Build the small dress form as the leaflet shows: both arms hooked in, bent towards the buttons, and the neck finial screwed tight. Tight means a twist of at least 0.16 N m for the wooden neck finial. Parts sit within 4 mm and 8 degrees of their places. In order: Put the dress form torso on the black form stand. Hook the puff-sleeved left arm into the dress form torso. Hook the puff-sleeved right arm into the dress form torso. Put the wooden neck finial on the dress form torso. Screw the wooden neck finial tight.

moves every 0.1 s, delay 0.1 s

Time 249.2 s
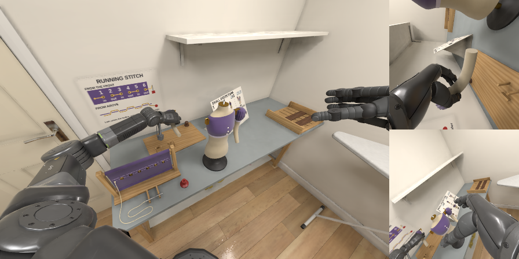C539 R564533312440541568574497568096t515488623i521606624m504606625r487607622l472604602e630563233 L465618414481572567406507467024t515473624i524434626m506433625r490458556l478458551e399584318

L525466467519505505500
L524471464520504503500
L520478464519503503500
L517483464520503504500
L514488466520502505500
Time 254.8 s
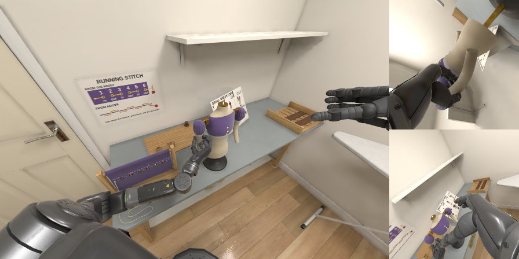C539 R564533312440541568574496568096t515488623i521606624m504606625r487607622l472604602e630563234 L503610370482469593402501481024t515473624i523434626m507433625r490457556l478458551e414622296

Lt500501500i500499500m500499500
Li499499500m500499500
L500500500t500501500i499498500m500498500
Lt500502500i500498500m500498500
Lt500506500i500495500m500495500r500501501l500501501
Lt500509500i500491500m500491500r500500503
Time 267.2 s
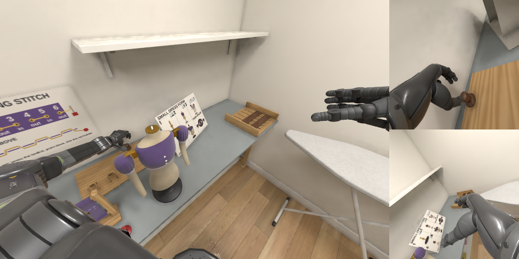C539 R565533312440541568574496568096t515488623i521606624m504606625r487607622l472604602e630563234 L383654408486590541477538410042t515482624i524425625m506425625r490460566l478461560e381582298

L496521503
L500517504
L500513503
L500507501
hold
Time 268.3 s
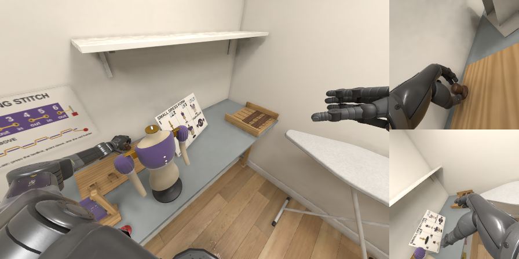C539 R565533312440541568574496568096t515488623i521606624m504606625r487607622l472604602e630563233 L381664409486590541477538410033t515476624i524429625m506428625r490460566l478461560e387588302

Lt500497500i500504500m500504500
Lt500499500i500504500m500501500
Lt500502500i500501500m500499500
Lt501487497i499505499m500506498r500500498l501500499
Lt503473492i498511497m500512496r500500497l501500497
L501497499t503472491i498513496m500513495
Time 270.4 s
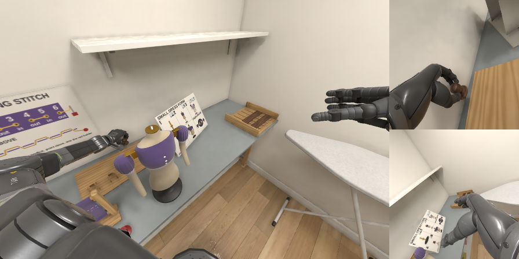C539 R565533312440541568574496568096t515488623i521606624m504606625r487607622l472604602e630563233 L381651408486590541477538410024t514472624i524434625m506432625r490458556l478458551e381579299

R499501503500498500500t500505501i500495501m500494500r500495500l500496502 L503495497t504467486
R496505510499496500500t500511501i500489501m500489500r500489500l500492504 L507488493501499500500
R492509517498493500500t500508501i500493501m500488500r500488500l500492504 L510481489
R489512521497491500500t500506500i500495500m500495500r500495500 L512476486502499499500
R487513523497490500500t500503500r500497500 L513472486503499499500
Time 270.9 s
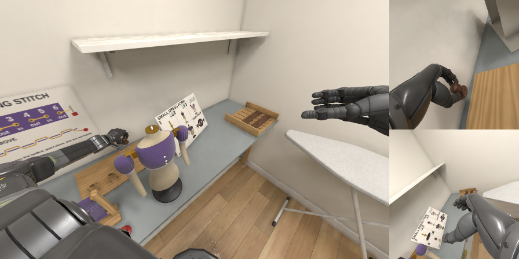C539 R562536317435543563569498573083t515497624i521597626m504595625r488595622l472597606e629565236 L384646405485590542478539410024t514472624i523434625m505433625r490457556l478458551e379579295

R485515525498489500500t500501500i500499500m500499500r500499500 L515470483503499499500
R480519530498487500500t500505501i500499500m500498500 L519464480503499500500
R476523534497485500500t500515501i500493501m500495500 L521458478503499500500
R471527535497483501500t500504500i500499500m500499500 L524454476503500500500
R468529534499483502500t500508500i500496500m500498500 L525454476502501500500e494500474
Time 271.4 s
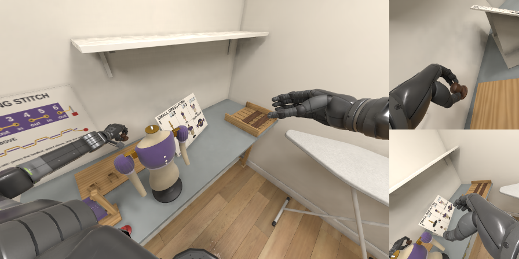C539 R550546332422546543549502587069t515508625i521591626m504592625r488594622l472595607e624572247 L393628396485587547480544412024t514472624i523434625m505433625r490457556l478458551e373578280

R466531532499483502500t500491499i500503499m500502500 L527453476501502501500e498509477
R465531530500484503500 L529453477500504502500e502516483
R464532527500485503500 L531453478499506502500e502511490
R463533525501485503500 L532454479498508503500e501505497
R463533524501485503500 L534455481496510504500e500497507
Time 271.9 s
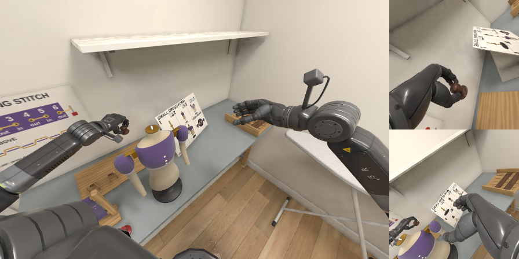C539 R531562347411543517521505598078t515501624i521593625m504593625r488594622l472595607e613582261 L407605384486586549473544414024t514472624i523434625m505433625r490457556l478458551e373582270

R462534524501485504500 L535456483495513505500
R462533523501485504500 L536459486494515506500
R460534522501486504500 L535463488492517507500
R460532520501487504500 L532469491491517507500
R461530516501488503500 L530472493491517507500
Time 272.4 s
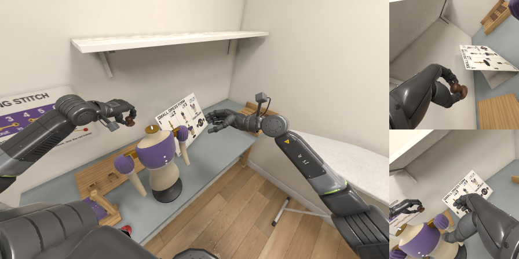C539 R510580358407537493493504600078t515500624i521594625m504593625r488594622l472595607e596591273 L424585376488590542448531420024t514472624i523434625m505433625r490457556l478458551e372576277

R467523510501492502500 L529473492492517506500
R473516504501495501500 L529473490492517506500
R478511500 L529473487493518505500
R479509497500499500500 L530472484494519503500
R480508496 L529471480495519501500
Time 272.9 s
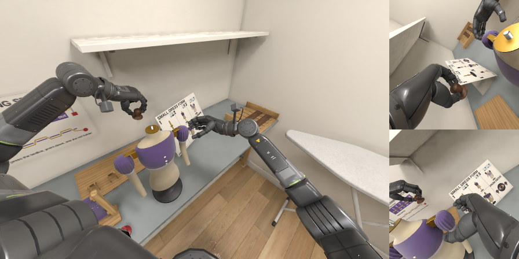C539 R495590362408534482481502598078t515500624i521594625m504593625r488594622l472595607e580596279 L439572370490594533423514438024t514472624i523434625m505433625r490457556l478458551e374563291

R480507495 L529471475496519499500t503467486
R482505496501500500500 L527471469498518495500
R486503496e497496503 L524472464500517491500
R492502496500500500500e501495503 L521474460501515488500
R497500497e500497502 L518479458502513486500
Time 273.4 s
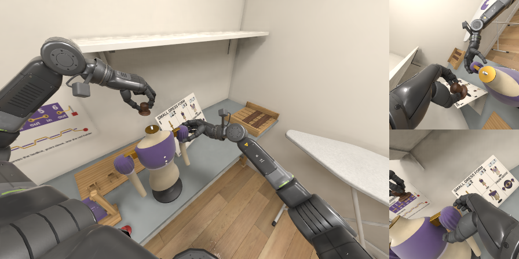C539 R486594360408534481481502598078t515500624i521594625m504593625r488594622l472595607e576597280 L453558356507595531408518465024t514472624i523434625m505432625r490457556l478458551e376557296

Re498500501 L517487460502512486500
L514496466502511487500
L510507478501507491500
L505512489e496514486
L502510496
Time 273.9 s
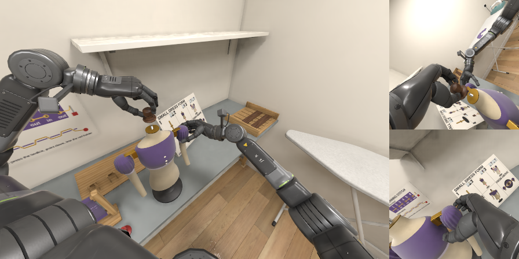C539 R485594360408534481481502598078t515500624i521594625m504593625r488594622l472595607e576596281 L461555340531590531409537482024t514472624i523434625m505432625r490457556l478458551e374567290

L501505498499501499500
hold
L501499499500500500500
L501499499
hold
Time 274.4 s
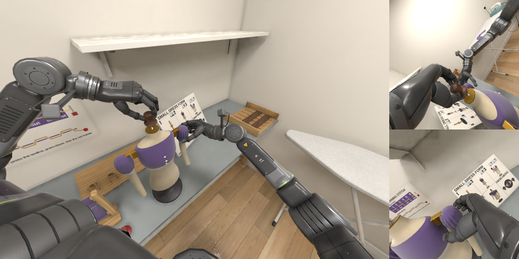C539 R485594360408534481481502598078t515500624i521594625m504593625r488594622l472595607e576596280 L461557340532590530409538483024t514472624i523434625m505432625r490457556l478458551e374568287

hold
hold
hold
R501498498
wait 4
L501500499499500500500
L501501499
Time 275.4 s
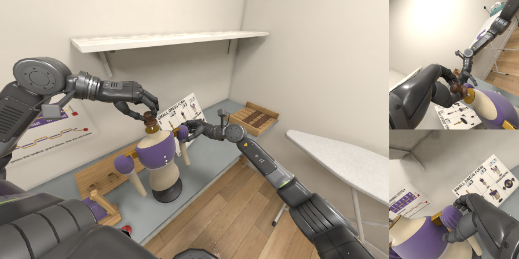C539 R485594360408534481481502598078t515500624i521594625m504593625r488594622l472595607e576596280 L461557340531590530409538482024t514472624i523434625m505432625r490457556l478458551e374568287

L501501499498500500500
L501501499
L501501499498500500500
L501501499
L501501499498500500500
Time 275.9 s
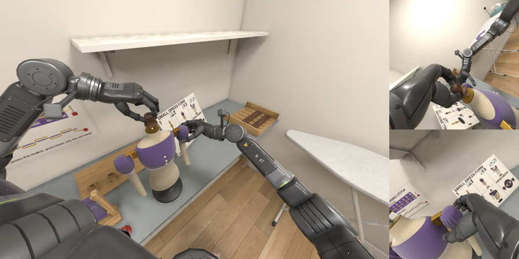C539 R485594360408534481481502598078t515500624i521594625m504593625r488594622l472595607e576596280 L461559340532591527409537481024t514472624i523434625m505432625r490457556l478458551e374568287

L501502498
L501503498
L501504499
L501504499
L501504499
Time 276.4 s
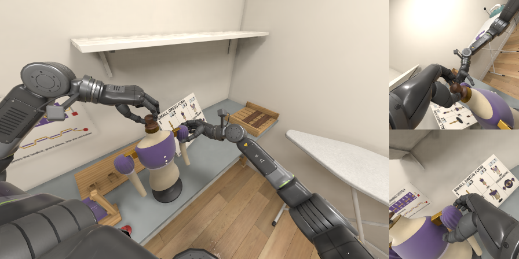C539 R485594360408534481481502598078t515500624i521594625m504593625r488594622l472595607e576596280 L461561339532591526409537481024t514472624i523434625m505432625r490457556l478458551e374569287

L500504499
hold
L501500499
hold
L501500499
hold
Lt502476492i499513496m501512496
Lt500493498i500504499m500504499
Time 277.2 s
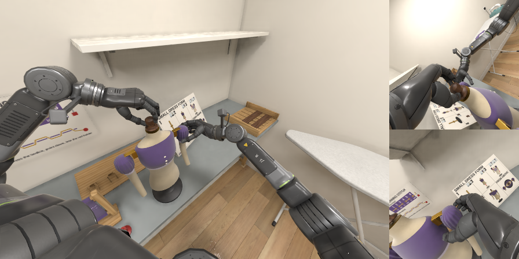C539 R485594360408534481481502598078t515500624i521594625m504593625r488594622l472595607e576596280 L461562339532591526409537481024t514472624i523434625m505433625r490457556l478458551e373570286

Lt500501500i500499500m500499500
Lt500501500i499498500
R501499499 Lt500501500i499498500m500498500
Lt500502500i500498500m500498500
Lt500508500i500494500m500494500r500501502l500501501
Lt501508500i500494500m500494500r500500504l500502504
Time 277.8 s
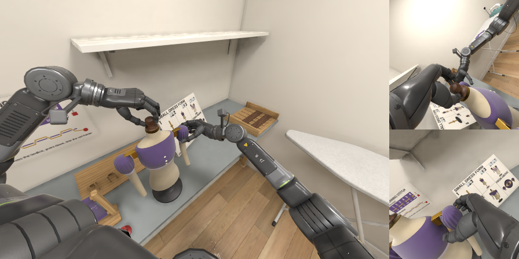C539 R485594360408534481481502598078t515500624i521594625m504593625r488594622l472595607e576596280 L461562339532591526409537481030t514475624i523431625m505429625r490457556l478458551e373570286

Lt501505500i500496500m501496500r500501504l501502506
Lt501501500m501500500r500502506l500500504
L501498499r500502505l500500502
L501496499499497500500r500501505l500500502
L501495499498494500500r500500502
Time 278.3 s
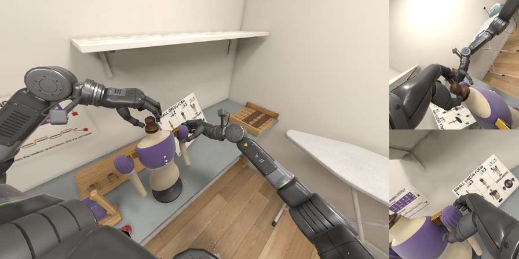C539 R485594360408534481481502598078t515500624i521594625m504593625r488594622l472595607e576596280 L461562339532591526409537481041t514481624i523425625m506425625r490460563l478460556e373570286

L502496499496489501500r500500502
L502498499495485502500l500500501
L502499499494482502500
L502498499494481501500l501500501
L502499499494481502500
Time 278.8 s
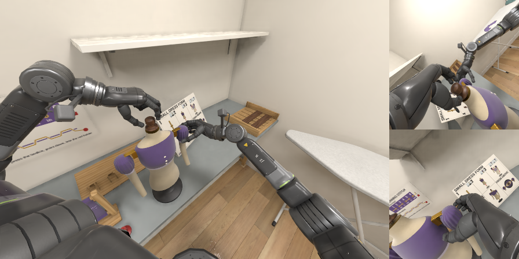C539 R485594360408534481481502598078t515500624i521594625m504593625r488594622l472595607e576596280 L461562340525594525415533459041t515481624i523425625m506425625r490460566l478460558e374568287

L502499499494481502500
L503498500494481502500l500501501
L503498500494481501500
L502499499494482501500
L502499499494482502500
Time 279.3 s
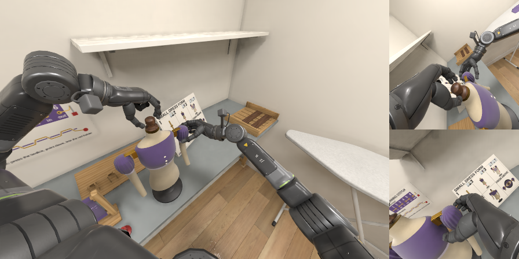C539 R485594360408534481481502598078t515500624i521594625m504593625r488594622l472595607e576596280 L461561340514597520434525430041t515481624i523425625m506425625r490460566l479461559e375561292

L502499500494481502500
L502499500494481502500
L502499500494481502500
L502499499494481502500
L502499499494481502500
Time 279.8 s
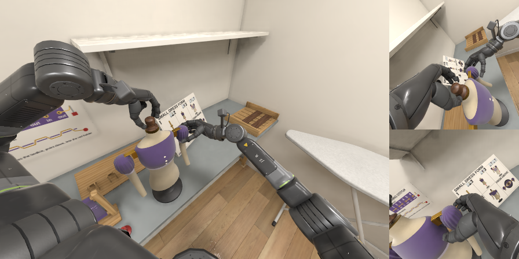C539 R485594360408534481481502598078t515500624i521594625m504593625r488594622l472595607e576596280 L461562340506599513460514409041t515481624i523425625m506425625r490460566l479461560e378551299

L502499500494482502500
L501498500494482501500e513483514
L501499500494484501500
L501499499496487501500
L501499499497491501500
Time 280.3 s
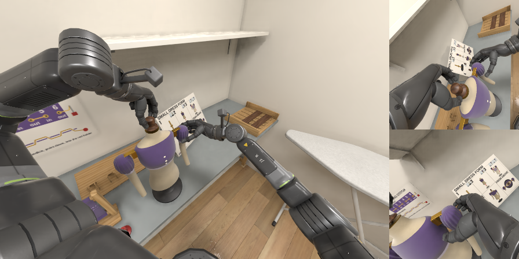C539 R485594360408534481481502598078t515500624i521594625m504593625r488594622l472595607e576596280 L461562340501600503491503400041t515481624i523425625m506425625r490460566l479461560e385540307

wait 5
L501499498
hold
hold
Rt500501500i500498500m500499500l500497501
Rt500506500i500494500m500495500r500495500l501489502 Lt500496500i501504500m500504500
Rl501489502
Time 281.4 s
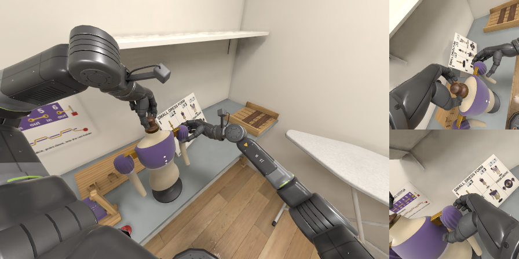C539 R485594360408534481481502598078t515500624i521593625m504593625r488594622l472595607e576596280 L461562340500600500499500400041t515481624i523425625m506425625r490460566l479461560e386538308

Rt500505500i500494500m500495500r500495500l500491501 Lt500496500i500504500m500504500
Rt500505500i500494500m500495500r500495500l500494500 Lt500497500i500505500m500504500
Rt500505500i500494500m500495500r500495500l500494500 Lt500497500m500504500
Rt500505500i500494500m500495500r500495500l500494500 L501499498500501500500t500497500i500504500m500504500
Rt500505500i500495500m500495500r500495500l500494500 Lt500497500i500505500m500504500
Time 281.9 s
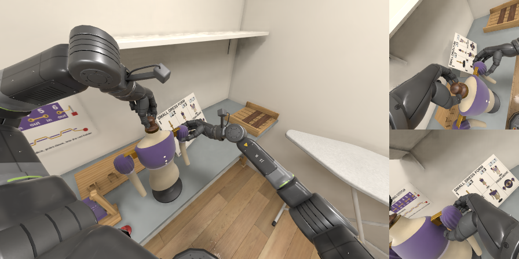C539 R485594360408534481481502598061t515509624i521583625m504585625r488586622l473580609e576596280 L461562340500600500499500400029t515476624i524432625m506432625r490460566l479461560e386538308

Rt500504500i500495500m500495500r500495500l500494500 L501499498500505500500t500501500i499500500m501500500
Rt500504500i500500501m500495500r500495500l500494500 L501499498500522501500t501494499i499502499m500502499r500500499l500500499
Rt500499500i500501500m500495500r500495500l500495500 L500499499500539501500t501488497i499504498m500504498r500500497l501500497
Rm500495500r500495500l500495500 L500499499500548500500t501484496i499507498m499506498
Rt500505500i500497500m500499500r500495500l500505500 L500499499500551499500r500500497l501499497
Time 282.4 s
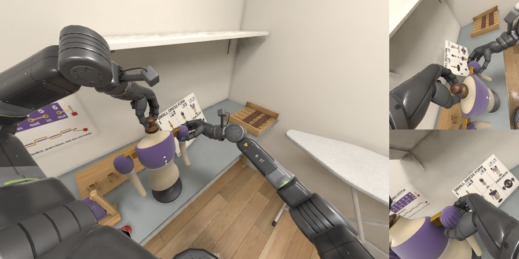C539 R485594360408534481481502598052t515512624i521580626m504578626r488578622l472571609e576596280 L461562340499600500470499405026t516474624i523433625m506433625r490460565l479461558e382543305

Rt500513499i500494499m500499499 L501498499500552499500i499508499m500507498r500500497l501499497
Rt501518498i500491499m500498499 L502498499500551500500r500500497
Rm500496499 L502499499501551500500t499486497i500508498r500500497l500500498
Rt502517498i500490499m500494499r500498500l500499500 L501499499501551500500m500506498r500500497l500500498
L501499499500551500500
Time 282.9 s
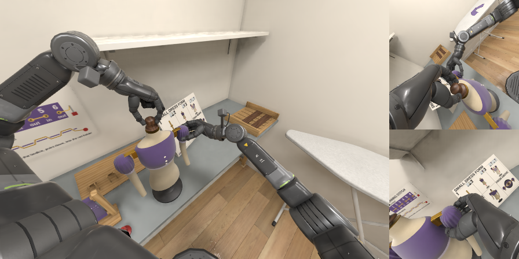C539 R485594360408534481481502598049t515515624i521579625m504578625r488574622l472575609e576596280 L462562340499600500406499465025t516474624i523434626m506434625r490460561l479460554e380549301

Rr500497499 L501499499500551500500t500485496i499506498r500499497l500499498
L502499499500551500500e520481523
L502499499500552500500
L502499498500551500500r499499499l500499499e527476524
L502499498500551500500e530472522
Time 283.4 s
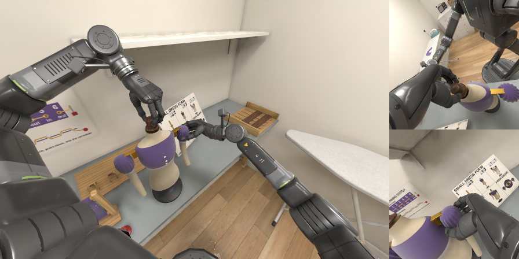C539 R485594360408534481481502598049t515515624i521579625m504578625r487573621l472574609e576596280 L462562340500600500415500553025t516474624i524434625m506434625r490459557l479459552e388540311

L502499498500551501500e532470519
L501499498500548501500t498486496r500498499e532469515
L501499498500532501500
hold
hold
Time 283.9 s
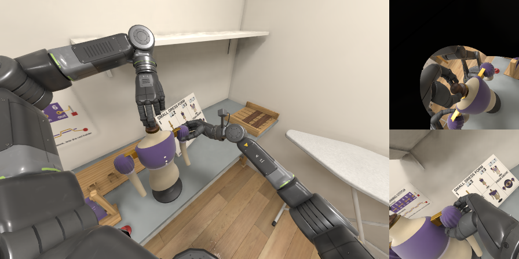C539 R485594360408534481481502598049t515515624i521579625m504578625r487573621l472574609e576596280 L462562340500600500479500598025t516473624i524434625m506434625r490457556l478458551e402527319

hold
L500499498501499500500t499493498i499504499m500503499
L501499498501494500500t501500500i500501500m500501500
L501499498501478500500t500501500i500499500m500499500
L500499498500460500500t500501500i500498500m500498500
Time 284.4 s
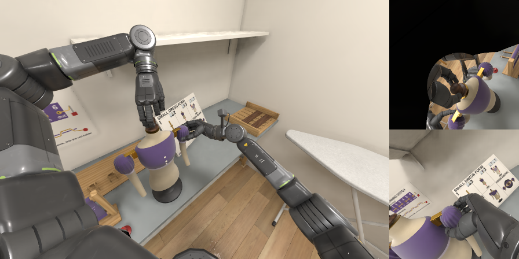C539 R485594360408534481481502598049t515515624i521579625m504578625r487573621l472574609e576596280 L462562340500600500478500597026t516474624i524433625m506433625r490457556l478458551e402527319

L499499499500451500500t500502500i500498500m500497500
L499499499500449500500i500498500
L500498498500450500500
L501498498500449500500m500499500r500501501l500501501
L501499498501449500500m500499500r500501502
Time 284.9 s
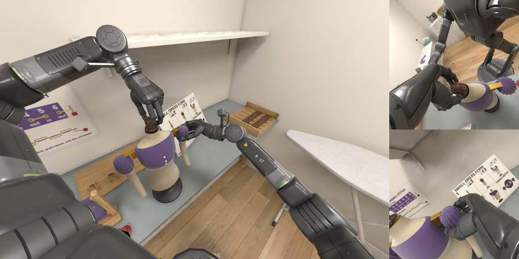C539 R485594360408534481481502598049t516514625i521579625m504578625r487573621l472574609e576596280 L462562340499600500414499551032t516477624i524430625m506430625r490457556l478458551e388535308

L500499498501449499500l501503503
L500498498500450499500r500502503
L500498498500450500500r500502503l501501502
Rt500517497i499490499r500499500 L501499498500449500500r500502503l500499504
L501499498500449500500r500500502
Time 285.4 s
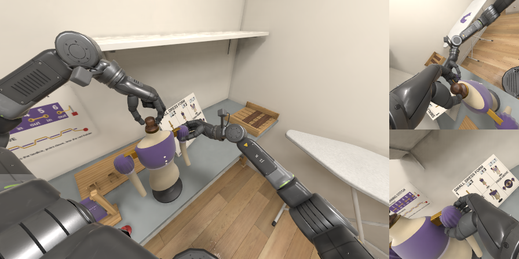C539 R485594360408534481481502598049t516514625i521579625m504578625r487573621l472574609e576596280 L461562340499600500407499464033t516477624i524430625m506430625r490460560l479461554e379548299

L501499498500449500500t499500500r500500502l500500503
L501498498500449500500r500500502l501501502e508476507
L501498498500449500500r500500502l500500502
L501499499501452500500r500500502l500500502
L501498499501469500500r500500502
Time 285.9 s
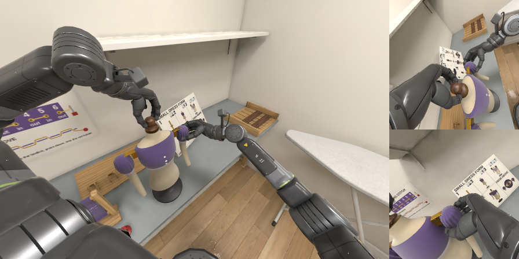C539 R485594360408534481481502598049t515515624i521579625m504578625r487573621l472574609e576596280 L461562340500600499472499404033t515477624i524430625m506430625r490460563l479461558e382539301

Lr500500502
hold
L500500499500500500500
hold
hold
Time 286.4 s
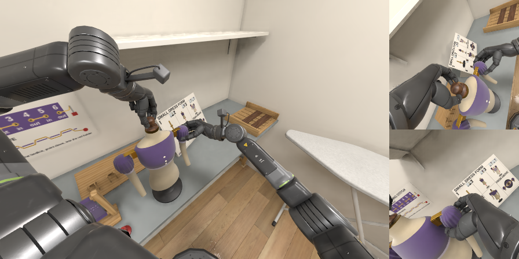C539 R485594360408534481481502598049t515515624i521579625m504578625r487573621l472574609e576596280 L461562340500600500499500400033t515477624i524430625m506430625r490460566l478461560e385531303

Rt499516497 Lt500496500i499505500m500505500
L501498498
L501498498500501500500t500496500i500505500m500505500
L501499498500505500500t500498500i500501500m500501500
L501499498500522500500t501492498i499504499m500504498r500499499l501500499
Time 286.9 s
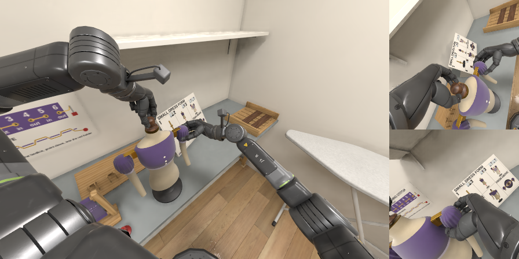C539 R485594360408534481481502598049t515514624i521579625m504578625r487573621l472574609e576596280 L461562340500600500499500400027t515475624i524433626m506433626r490460566l478461560e385531303

L500499499500540500500t501486496i499506498m500506497r500500497l501500497
L500499500500549500500t501485496i499508498m500507497
L500499499500550500500t500485496i499510497m500507497r500500497l501500497
L501499499500550500500r500500497l501500497
L502499499500551500500r500500497
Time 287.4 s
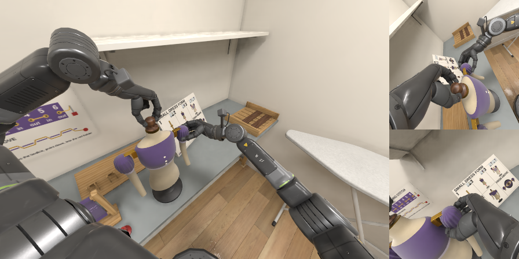C539 R485594360408534481481502598049t514514624i521578625m504578625r487573621l472574609e576596280 L461562340500600500438500421025t516473624i524433625m506434625r490460563l479461557e379547299

Rt501517498 L502499499500551500500i499509498m499507498r500500497l500500498
L501499499501551500500r500500497l500500498
L501499499501551500500e510481512
L501499499500551500500
L502499499500551500500t500485496r499499499l500499499
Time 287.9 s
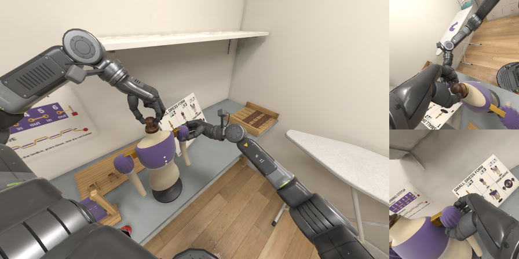C539 R485594360408534481481502598049t514514624i521579625m504578625r487573621l472574609e576596280 L462562340499600500400499501025t516474624i524434626m506435625r491460558l479461553e381544302

L502499498500551500500
L502499498500551500500
L501499498500551500500t499485496r500498499l500499499e531479525
L501499498500551500500
L501499498500548500500
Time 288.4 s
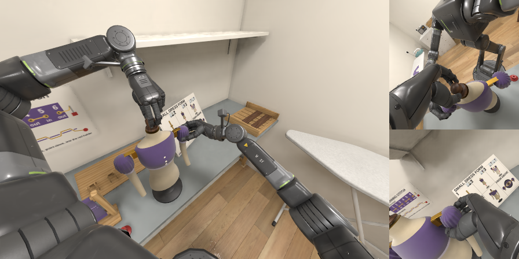C539 R485594360408534481481502598049t514514624i521579625m504578625r487573621l472574609e576596280 L462562340500600500439500579025t515474624i524434626m506435625r490459557l479460552e394530313

L501498498500531500500
Lr499499499l500499499
hold
hold
hold
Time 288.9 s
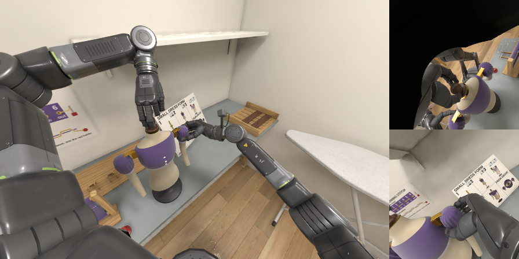C539 R485594360408534481481502598049t514514624i521579625m504578625r487573621l472574609e576596280 L462562340500600500481500598025t515474624i524434626m506435625r490457556l478458551e402526319

Lm501506498
L502499498500499500500t500493499i499504499m500503499
L501499498500494500500t500501500i500499500m499500500
L500499498501478500500m499499500
L500499499501461500500t500501500i500498500m500498500
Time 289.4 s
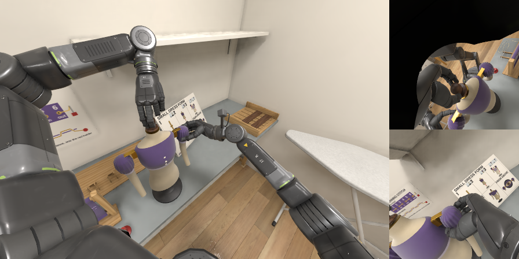C539 R485594360408534481481502598049t514514624i521579625m504578625r487573621l472574609e576596280 L462562340500600500478500597026t514475624i524433626m506434625r489457556l478458550e402526318

L499499499500451500500t501502500i500498500m500497500
L500499498500449500500i500498500
Rt502517498 L501498498500449500500m500498500e469529476
L501498498500449500500i500498500m500498500r500501502l500501501
L500498499501450499500
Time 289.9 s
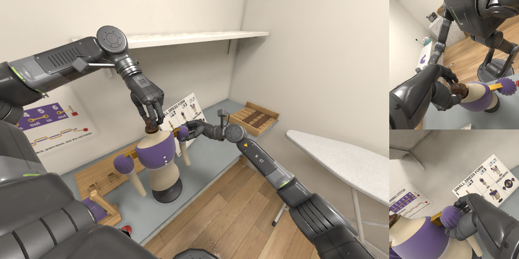C539 R485594360408534481481502598049t515514624i521579625m504578625r487573621l472574609e576596280 L462562340499600500414499551032t515477624i524430626m505431625r489457556l478458550e388535308

L500499498501449499500m501499500l501503503
L500499498500449500500r501503503l501502505
L501499498500449500500r500501506l501500504
L501498498500449500500l501500503
L501498498500450500500r500500503
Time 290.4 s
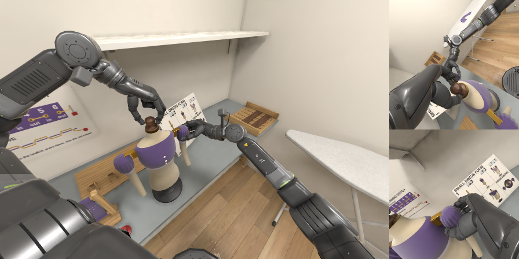C539 R485594360408534481481502598049t515514624i521579625m504578625r487573621l472574609e576596280 L462562340499600500407499463033t515477624i524429626m506429625r490460560l478461555e379548300

L501499498500449500500r500500502l500500502
L501499498500449500500r500500502l500500502e506475505
L501498498501449500500r500500502
L501499499501453500500r500500502l500500502
L501499499501469500500
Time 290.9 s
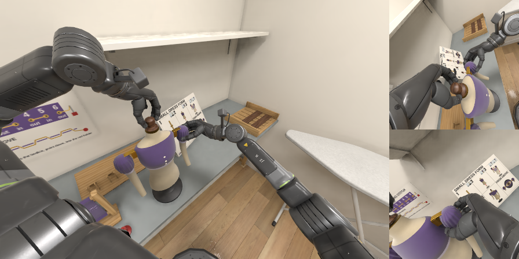C539 R485594360408534481481502598049t515514624i521579625m504578625r487573621l472574609e576596280 L461562340500600500472500404033t515477624i524429626m506429625r490460565l478461558e381538301

hold
hold
Rt500517497m501495499
hold
Lt500495500i500506500m500505500
